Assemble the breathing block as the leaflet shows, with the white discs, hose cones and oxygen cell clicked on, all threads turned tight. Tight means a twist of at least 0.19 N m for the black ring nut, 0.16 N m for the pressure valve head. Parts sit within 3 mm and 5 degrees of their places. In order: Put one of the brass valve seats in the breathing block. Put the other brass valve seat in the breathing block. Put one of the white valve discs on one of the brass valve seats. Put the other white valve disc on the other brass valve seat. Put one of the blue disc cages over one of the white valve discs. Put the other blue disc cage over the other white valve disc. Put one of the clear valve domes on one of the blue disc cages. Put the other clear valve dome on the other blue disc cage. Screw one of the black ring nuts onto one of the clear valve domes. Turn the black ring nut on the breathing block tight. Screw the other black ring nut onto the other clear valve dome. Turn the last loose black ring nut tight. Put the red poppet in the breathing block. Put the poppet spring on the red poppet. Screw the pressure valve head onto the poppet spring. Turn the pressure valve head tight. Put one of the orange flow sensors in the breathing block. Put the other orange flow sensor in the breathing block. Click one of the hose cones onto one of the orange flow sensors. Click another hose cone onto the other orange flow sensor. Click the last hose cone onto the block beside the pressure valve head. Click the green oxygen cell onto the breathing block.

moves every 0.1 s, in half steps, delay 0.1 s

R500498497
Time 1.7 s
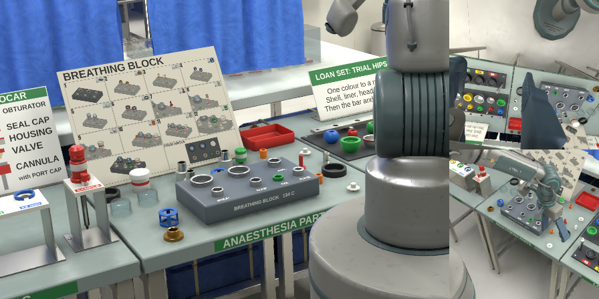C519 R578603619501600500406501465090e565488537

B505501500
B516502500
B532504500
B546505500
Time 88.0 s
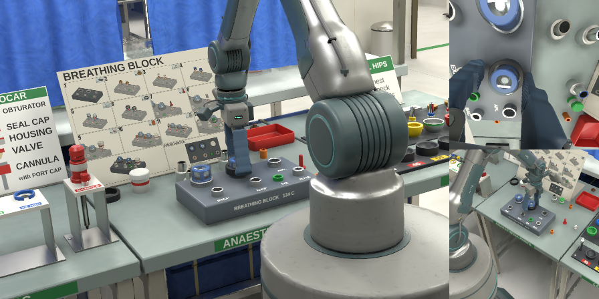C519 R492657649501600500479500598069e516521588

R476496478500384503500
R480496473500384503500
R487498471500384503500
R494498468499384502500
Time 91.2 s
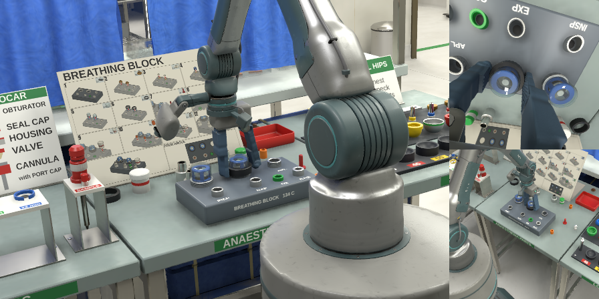C519 R486657638500600499404500471059e513518583

R508498530501616498500
R514498528501616498500
R521498525501616498500
R526498522500616497500
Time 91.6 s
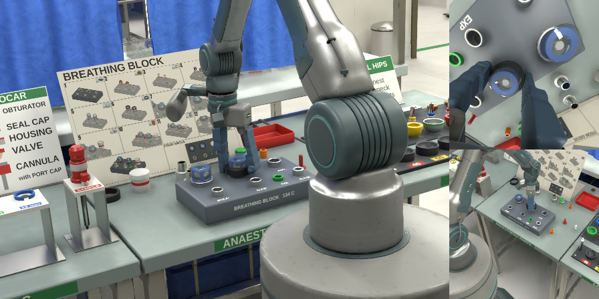C519 R487657644499600499415500553059e514520586

R530498517501616496500
R535498510500616497500
R536498504498614496500
R537498497498614496500
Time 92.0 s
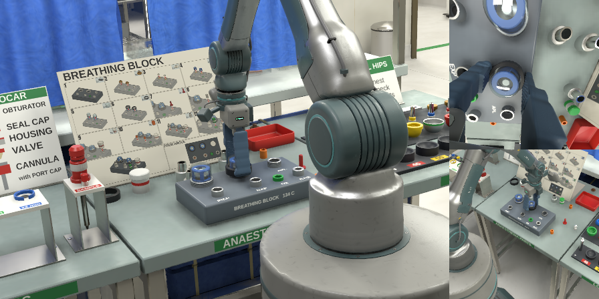C519 R492657648498600501484499599059e516521588

R536498491498614496500
R535498483495614496500
R530498480495610496500
R522498479494582498500
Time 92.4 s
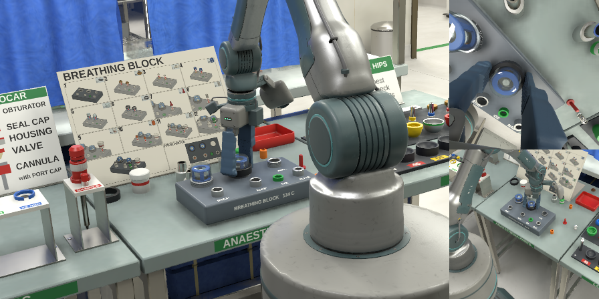C519 R497657647499600502563499578059e519519587

R515498483496550499510
R510498490496522499500
hold
R504496495
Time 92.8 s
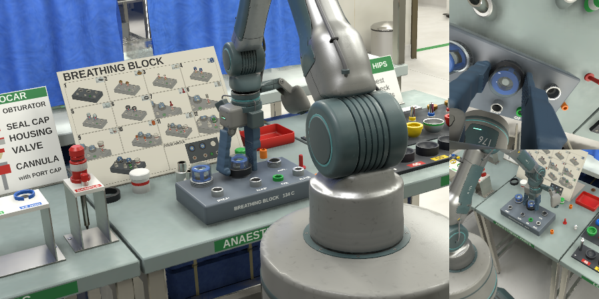C519 R500657645500600501585499553067e520518586

hold
hold
hold
R498498506502472501500
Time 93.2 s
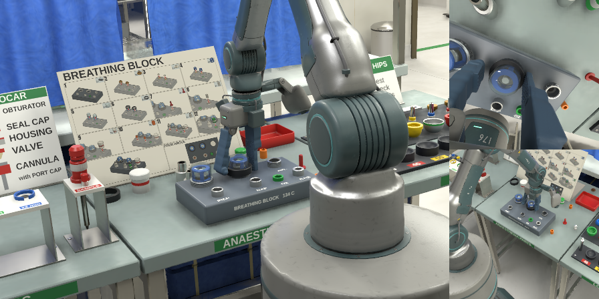C519 R500657645500600500584500554069e520519586

R493498513502440501500
R485498517500412500500
R477498515500394500500
R471498509500384503500
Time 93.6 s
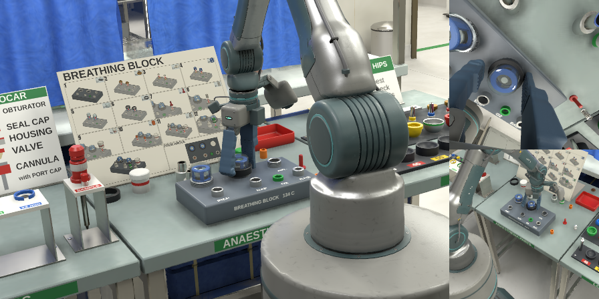C519 R498657648500600500551500586069e519520588

R468498504500384503500
R468498496502384501500
R470498490502384501500
R473496483500384503500
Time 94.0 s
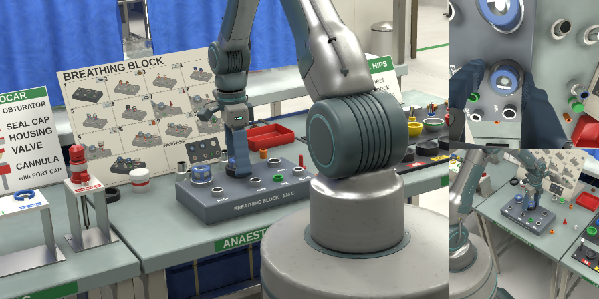C519 R491657648501600500469500595069e516521588

R475496480500384503500
R482496474500384503500
R487498471500384503500
R493498465499384502500
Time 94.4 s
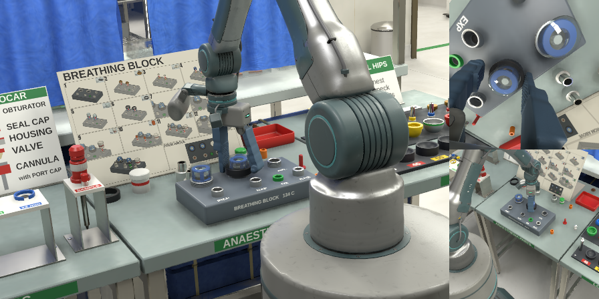C519 R486657644500600500408500540069e513521586

R500498466500384500500
R506498467500384500500
R512498469499384502500
R518498471499384502500
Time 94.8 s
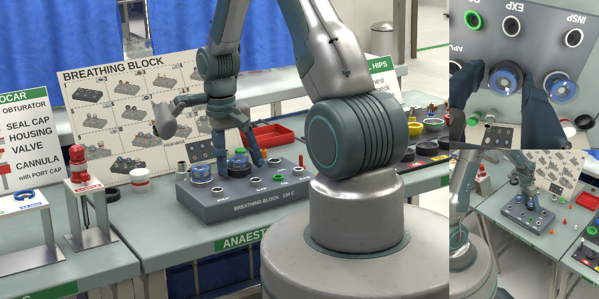C519 R486657637500600500409500458069e513518583

R525498476499384502500
R529498481500384500500
R531498488500384500500
R534498495500384500500
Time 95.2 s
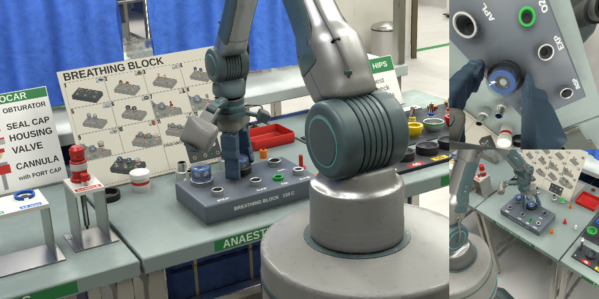C519 R491657633500600500471500404069e515516581

R532498501500390500500
R524498505500418500500
R513498507500450500486
R504498505500476500500
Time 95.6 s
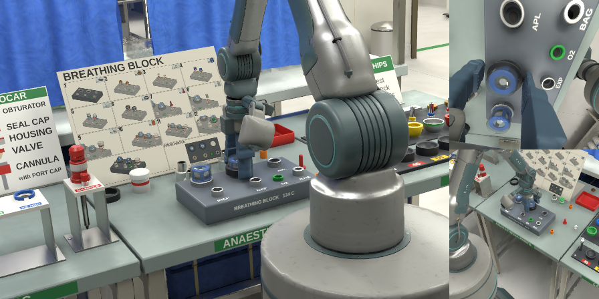C519 R497657634499600500538500408069e518515581

R502498501
hold
hold
hold
R502496497498502499495
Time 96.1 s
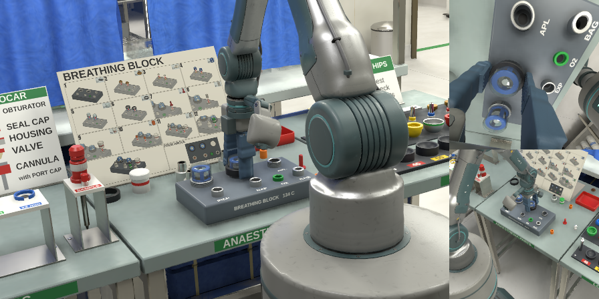C519 R497657634499600500545500411059e519515581

hold
R501496496500506500500
R495496494498528499500
R489496492498558499500
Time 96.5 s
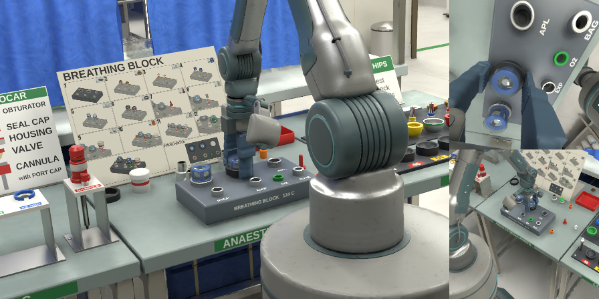C519 R496657634499600500543500410059e519515581

R480498493498586499500
R475498497498606499500
R474496501498614499500
R474496508499616502500
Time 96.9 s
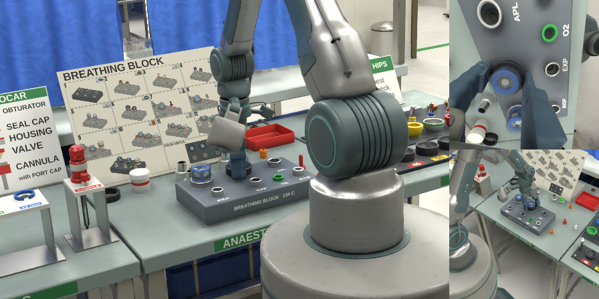C519 R492657634501600500488500401058e516516581

R479496515500616503500
R483496520500616503500
R488496523502618501500
R493496527502618501500
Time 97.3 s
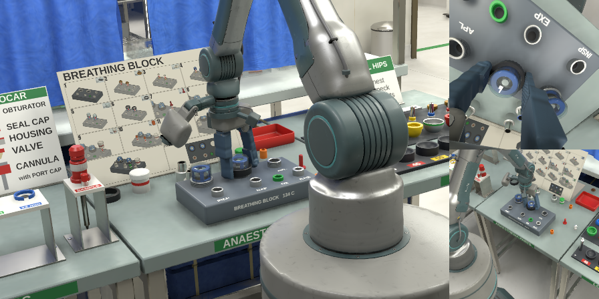C519 R487657636501600500418500442058e514518582

R500496527502616501500
R507496527500616500500
R513496527501618498500
R520496524501618498500
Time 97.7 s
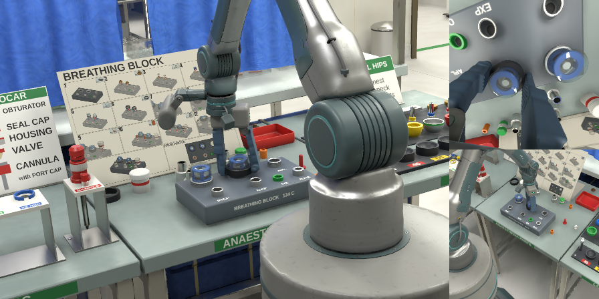C519 R486657642500600499403500523058e513520586

R525496520501616498500
R528496516500616497500
R533496509500616497500
R535496503500616497500
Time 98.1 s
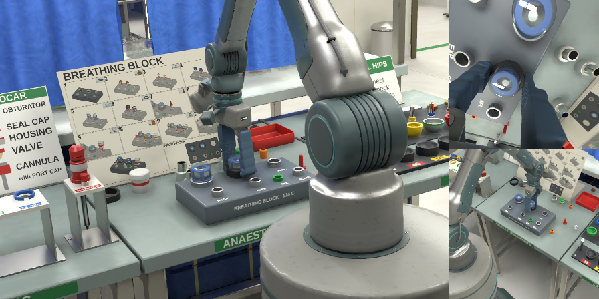C519 R489657647499600500453500588058e515521588

R535496496498614496500
R534496490498614496500
R532496484497614498500
R530496480497610498500
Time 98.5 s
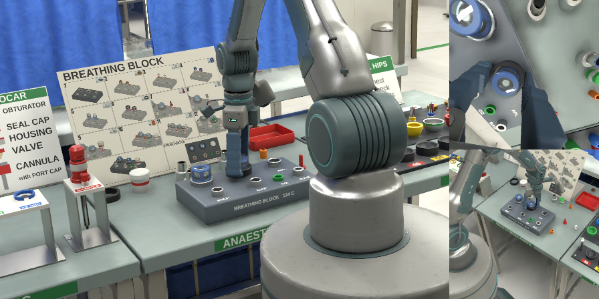C519 R495657648499600501535499594058e518520588

R521496481495582496500
R513496485496550499510
R510496490496522499500
R505496494497506500500
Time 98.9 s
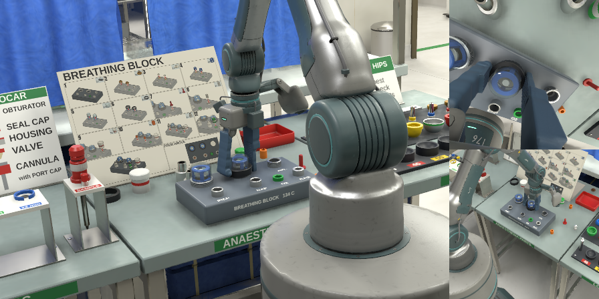C519 R499658645500600501581499559058e520519586

hold
hold
hold
hold
R504496495
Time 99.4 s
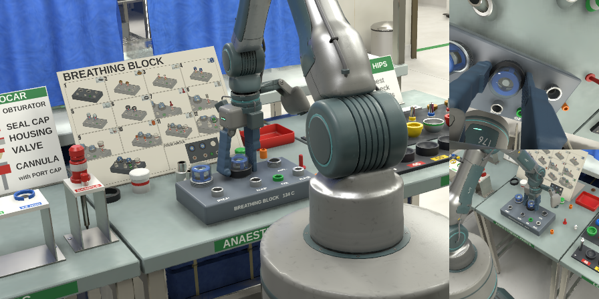C519 R499658645500600501585499553060e520519587

hold
hold
hold
hold
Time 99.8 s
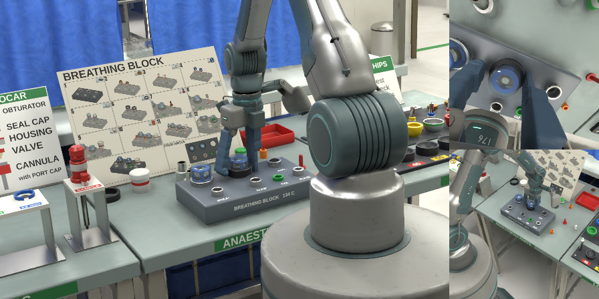C519 R500657645500600500584500554069e520519587

R498496506500472500500
R492496514500442500500
R484498518500412500500
R477498515502394501500
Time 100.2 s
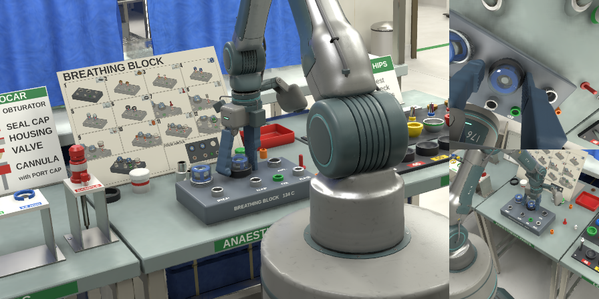C519 R499657646500600500572500569069e520519587

R471498509502386501500
R469498505500384503500
R468498496500384503500
R470496490500384503500
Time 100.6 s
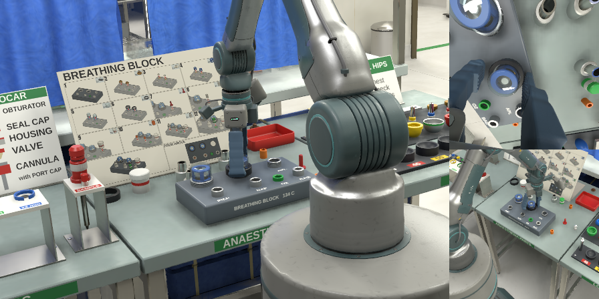C519 R494657649500600499500501600069e517521589

R473496483502384501500
R476498478502384501500
R480498473500384503500
R487498471500384503500
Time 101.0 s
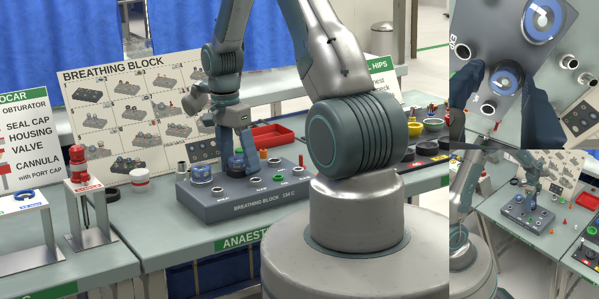C519 R488657646501600500425500567069e514521587

R494498468499384502500
R500498466499384502500
R506498467499384502500
R512496469499384502500
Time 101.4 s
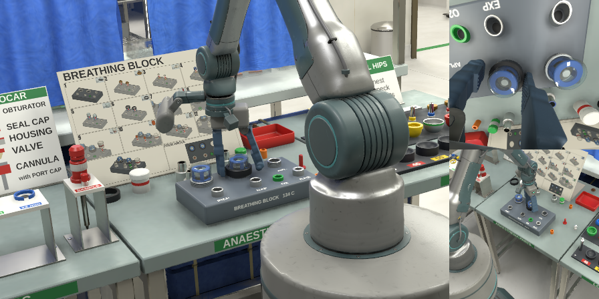C519 R486657641500600500400500499069e513519584

R518496471500384500500
R525498476500384500500
R529498481499384502500
R531498488499384502500
